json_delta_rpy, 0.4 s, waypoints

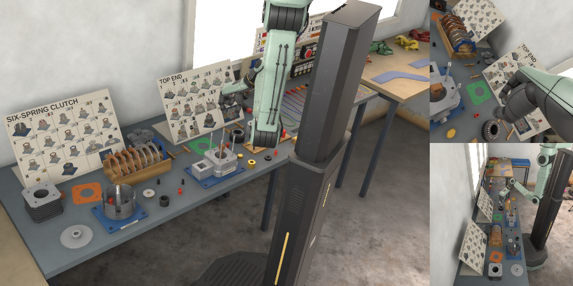R 354 -246 191, 1 -6 -100, 98 19 -1, 14, tips 19 33 149, 20 79 150, 8 52 89, -13 48 80. Base. Camera -424 1201 1178, 41 -71 -58, -84 -54 8

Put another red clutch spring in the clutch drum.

{"arm": {"position": {"x": -1.4, "y": -8.4, "z": -118.6}, "rotation": {"roll": -0.5, "pitch": -0.4, "yaw": -1.1}, "thumb": {"thumb_x": 0.2, "thumb_y": 0.0, "thumb_z": 0.0}, "index": {"index_x": -0.1, "index_y": 0.3, "index_z": 0.0}, "middle": {"middle_x": 0.0, "middle_y": -0.1, "middle_z": -0.7}, "ring": {"ring_x": 0.0, "ring_y": 0.0, "ring_z": 0.1}}, "base": {"forward": 0.1, "left": 0.0, "turn_left": 0.0}}
